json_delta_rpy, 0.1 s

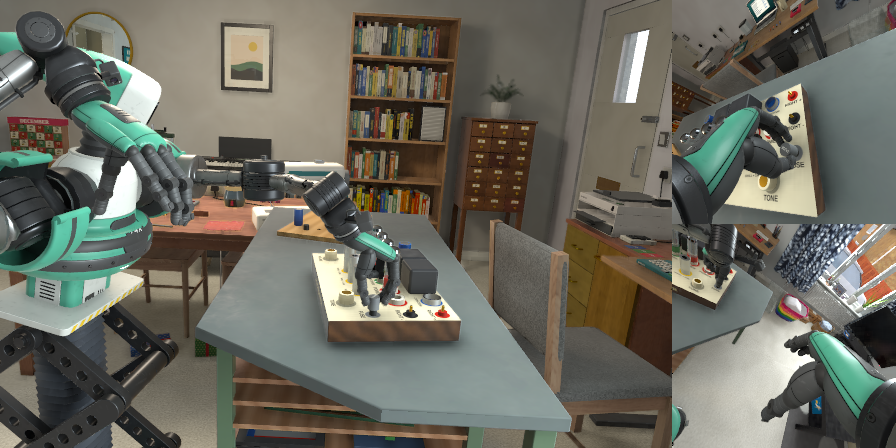R 343 -328 286, 1 0 -100, 100 0 1, 96, tips 15 -12 123, 21 106 124, 4 106 125, -13 107 122, -28 104 102. L 634 -40 83, 0 -2 -100, -81 -58 1, 20, tips 15 -28 125, 24 -64 125, 7 -63 125, -10 -40 66, -21 -39 59. Base. Camera 675 -904 433, -13 96 -24, 99 15 5

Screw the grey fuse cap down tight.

{"left": {"position": {"x": -0.4, "y": 0.0, "z": 0.1}, "rotation": {"roll": 0.0, "pitch": 0.0, "yaw": 1.2}, "grip": 0.18, "index": {"index_x": 0.0, "index_y": 2.6, "index_z": -1.0}, "middle": {"middle_x": 0.0, "middle_y": 2.3, "middle_z": 0.1}}}
